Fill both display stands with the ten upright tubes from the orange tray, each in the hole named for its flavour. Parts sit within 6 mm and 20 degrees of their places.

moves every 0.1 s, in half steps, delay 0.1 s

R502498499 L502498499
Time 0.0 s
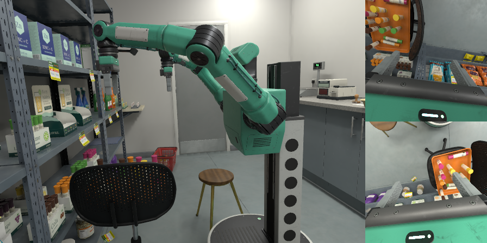C509 R479510590500600500509500400110e530472666 L435506467500600500508500400110e520471434

R506504498500502496500 L506500498500498500500
R513512495501504491500 L509502496502496499500
R526526489502508480500 L518506490506492499500
R538540482501512467500 L524508485509488501500
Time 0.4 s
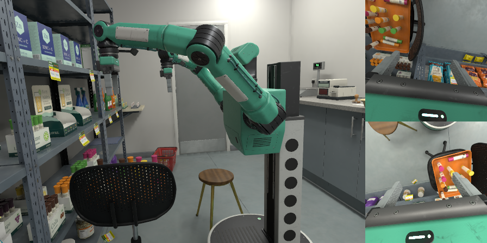C509 R482513589508600501506500400110e528472666 L437507467501600502511502401110e521471432

R551550476505516455500e465506480 L530512479513484499500
R561552476507518445500e461506475 L535514476514480498500
R570546476509520440500e460506473 L537514475516478497500
R576538479513520438500e459510474 L540514476516478497500
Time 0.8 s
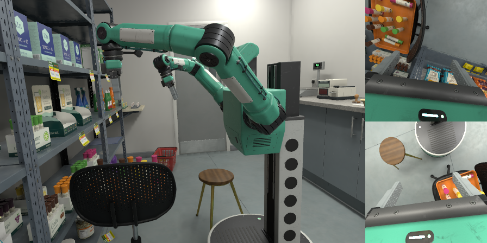C509 R493523584544590502494505400110e521473661 L443510462501599512524511404110e528473422

R579528481516518436500e458512472 L539514479516476497500
R578518484521516437500e460512472 L536512478514476498500
R574510486523514438500e461512471 L534512479516476497500
R570504490525510437500e453530481 L533512480516478497500
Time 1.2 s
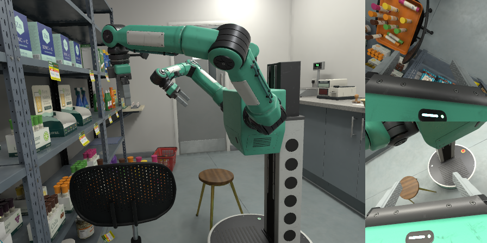C509 R511528580582557506488527404110e514475656 L451514457499597525543523413110e536477412

R565502494528506438500e445548489 L533512480516478497500
R560502498531504439500e440570497 L530510483516476497500e528536453
R555500501531500439500e439586504 L530508483516476497500e526542454
R545496505531496441500e441600504 L528508484516476497500
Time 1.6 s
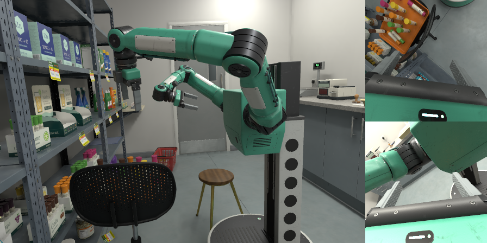C509 R522528579597519511501547412110e502488655 L457516454496594534555531423110e544484402

R535492507531490441500e447598503 L526508485516478497500
R527490508530486444500e454592498 L526506485516478497500
R517488508528482444500e459594496 L525506483516476497500
R508488509528480444500e466606497 L523506483516476497500
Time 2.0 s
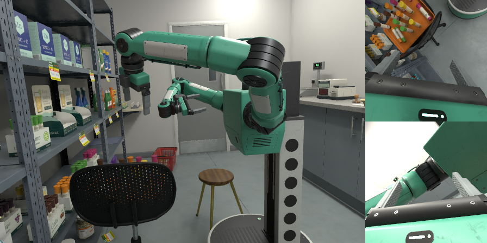C509 R528526580595475520532559426110e493508655 L462518450491589544568538437110e552489395

R498490512527476445500e472612501 L522506484516476497500e526546469
R491492515525472446500e481618502 L521504487514476498500e525550467
R482496514522468449500e492636506 L520504485514478498500e528540473
R476500515517466449500e503650507 L520502485516478497500
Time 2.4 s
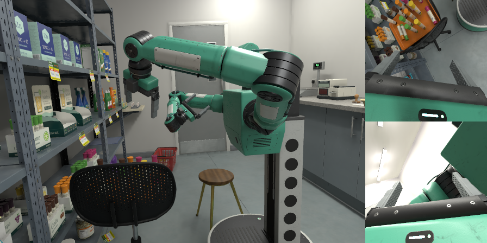C509 R526525583572437529567552446110e488533656 L466519447484584552578543454110e558498388

R468508518515462448500e517652508 L518502486516476497500
R462516518511458450500e529652501 L517502484516476497500
R457526521505456450500e542648502 L517502484514476498500
R450536521500456450500e554642499 L517502484514478498500
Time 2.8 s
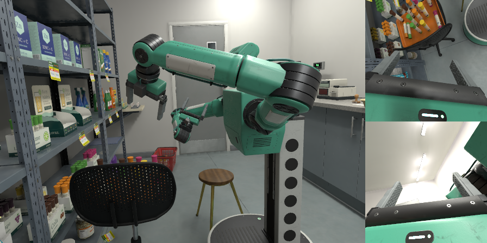C509 R518528586535415539593525473110e494564657 L469520443476578558585545474110e566505384

R449548524495454452500e566638498 L515502485517478499500
R449558524489454453500e576630496 L513502484517476499500
R452570525482454453500e589624495 L513502484516476497500e527544486
R455584528476456454500e602616494 L513500484516476497500e523544488
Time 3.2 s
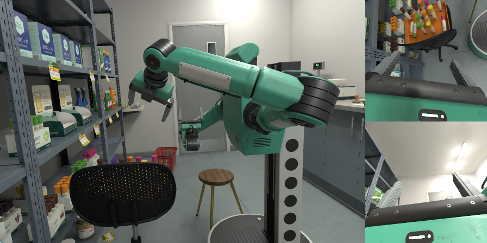C509 R507539591489414550599491506110e509591656 L471521439467571562588546494110e573514381

R460598528470460456500e613610491 L512502482516476497500
R467608529465462458500e620596490 L512500482514478498500
R478618529459466459500e628586489 L512502482514478498500
R487628531453472461500e642576485 L513502484516476497500
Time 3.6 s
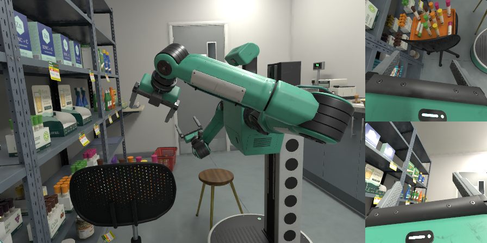C509 R500561596451437560587467537110e534612655 L474521435457565563589544514110e579522379

R500636530449480463500e659568480 L512502482516476497500
R515640530448486466500e672556475 L512500482514478498500
R529642531447492468500e684544467 L511502480514476498500
R542642532446498471500e689526459 L511502480516476497500
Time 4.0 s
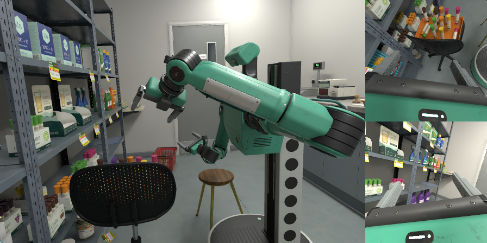C509 R502590603432476570573465559110e569624650 L476522431448558562585540534110e585531378

R556636530447506473500e692508446 L511502480516476497500
R570632531450512474500e693490433 L513502479514478498500
R581626533453520477500e691474418 L513504479514476498500
R590618533456524479500e683456404 L512502477516476497500
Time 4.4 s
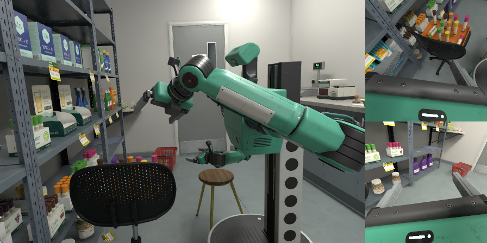C509 R515618610438515577573475564110e609622637 L478523426438552559578533553110e591539378

R600608531459528481500e651446416 L511504480516476497500
R609602532462534482500e611444448 L513506479516476497500
R616592531465538484500e581446472 L513506479514478498500
R623584532470540485500e574446479 L513504479514478498500
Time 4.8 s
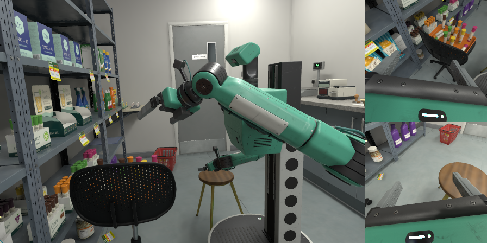C509 R537640616460543581584481551110e635611625 L480524421429547553568525569110e596547379

R629574532477542486500e570444476 L515506478514476498500
R633562530479546487500e564442473 L515506478516476497500
R636550529484548487500e561438470 L517508478517476499500
R641542529488550488500e559436466 L517510478516476497500
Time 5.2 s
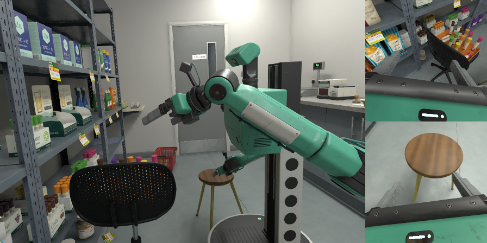C509 R565653623491558581594479525110e649598620 L483526416421542546556515582110e601555381

R641532529493550490500e556434463 L517510478514476498500
R640522527498548490500e552434463 L516508480514478498500
R628512526501544491500e542440465 L516510482514480498500
R612504522503540492500e532450478 L514508483512482497500
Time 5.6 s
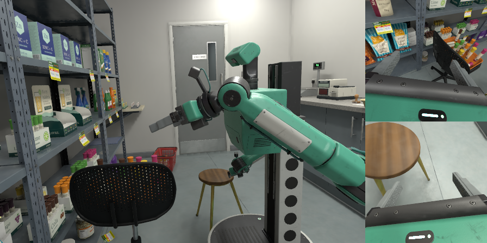C509 R594658628523559577596473493110e660584613 L487528412415539537542505591110e607562384

R583500517504530494500e514470518 L511506489508486499500
R557498511505520496500e498488555 L507504495506492499500
R529498507503510497500e491498556 L504502498504496498500
R512500503e494500527
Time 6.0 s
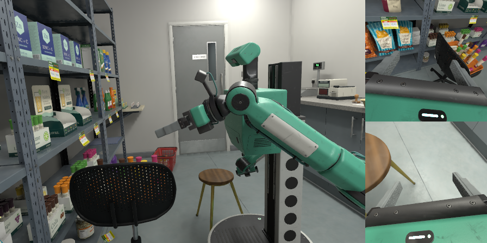C509 R607658631537556574593471477110e661580620 L488529410413538533535499594110e609564385

Re498502505
R498500501
hold
hold
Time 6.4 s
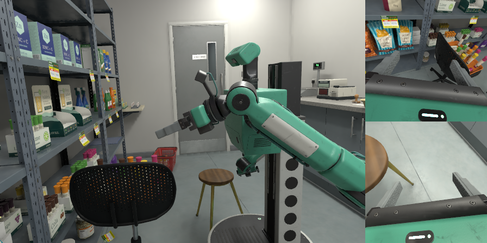C509 R608658631537556574592470476110e660580621 L489530409413538532535499594110e609564385

hold
L500496504
R498502501
hold
hold
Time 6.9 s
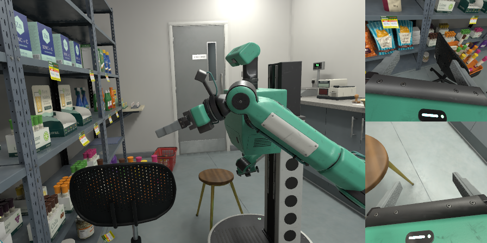C509 R607658631537556574592470476110e660581621 L489529410413538532535499594110e609564385

hold
L499498503 B498499500
B494497501
R501500502 B487494502
B480491502
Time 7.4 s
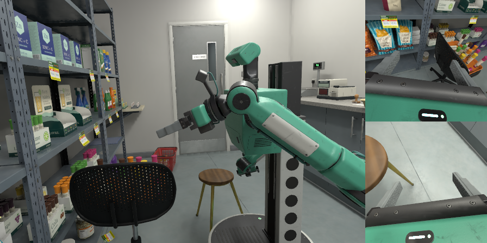C509 R609658632537556574592470477110e662581623 L491530411413538532535499594110e611564387

B474488503
B468485504
B462482505
B457479505
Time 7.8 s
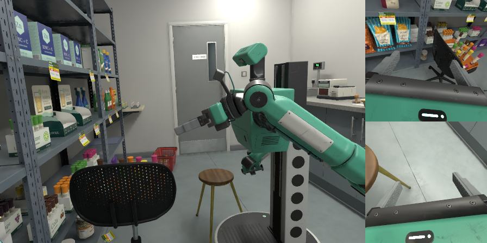C509 R621658639536556575593470478110e674581631 L504530417413538531534499594110e625564394

B452477506
B447475507
B443474507
B439472508
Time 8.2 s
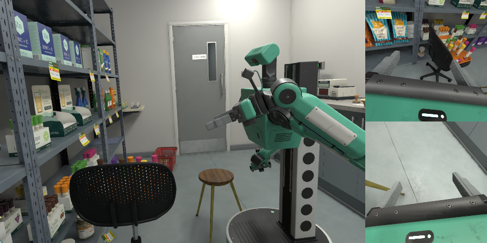C509 R639658652535556575593470479110e693581644 L528529427412538530532499595110e649564406

B437470508
B435469508
B433468508
B432468509
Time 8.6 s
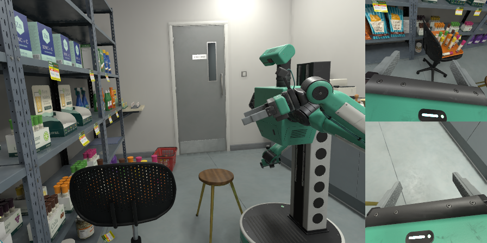C509 R663658668533556576594470482110e716581661 L556529441412538528530499596110e678564423

B432467509
B432468509
B433468508
B434469508
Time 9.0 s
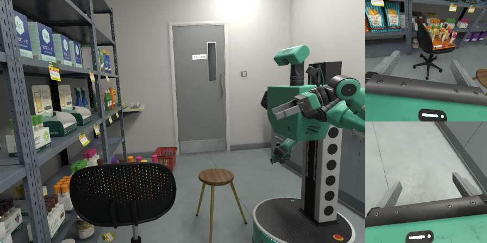C509 R687658686531556577594470484110e740581680 L586529456411538525527499596110e708564441

R498500501500502500500 B437470508
B440472508
B444473507
B448475506
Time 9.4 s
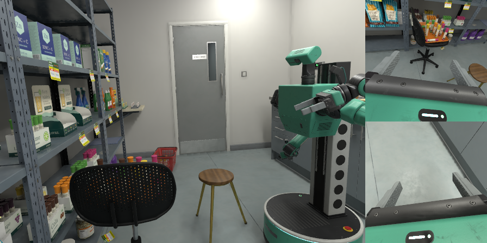C509 R708658702530556577594470485110e761581697 L613529470410538523525499597110e735564457

B452478506
B457480506
B462482505
B468485504
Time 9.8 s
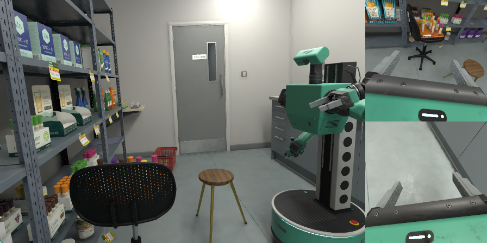C509 R723658714528556578595470487110e776581710 L631529480410538522523499597110e753564470

B474488503
B482492502
L496502500 B488495501
B494497501
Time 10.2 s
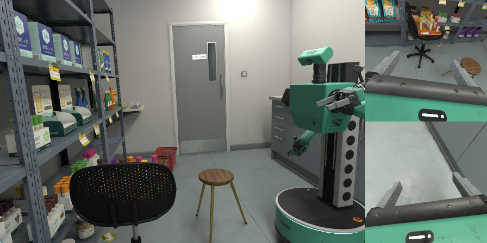C509 R730658719528556578595470488110e783581716 L640529485410538521523499597110e762564476

hold
hold
hold
hold
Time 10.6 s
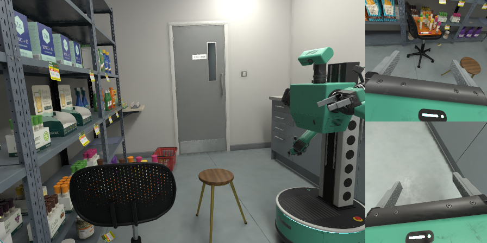C509 R730658720528556578595470488110e784581716 L640529485410538521523499597110e763564476

R501500502
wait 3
B500497500
B499492501
B498484503
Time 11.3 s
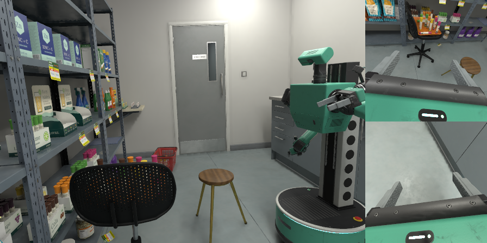C509 R730658720528556578595470488110e783581718 L640530485410538521523499597110e763564477

B498476504
B497469504
B496463505
B496456506
